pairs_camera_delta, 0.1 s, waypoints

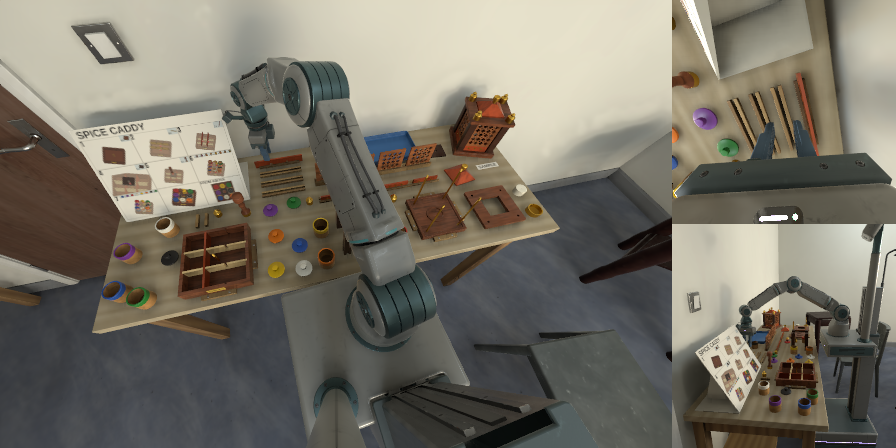R -246 -249 870, 0 50 87, -3 -87 50, 26. Base. Head -17 60. Camera 733, 0 -50 -87

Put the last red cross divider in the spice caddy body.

position x=+19 y=-25 z=+52 rotation rx=+0.0 ry=-5.3 rz=-9.1 | base forward=+0 left=+0 turn_left=+0.0 | head pan=+0.7 tilt=-0.2
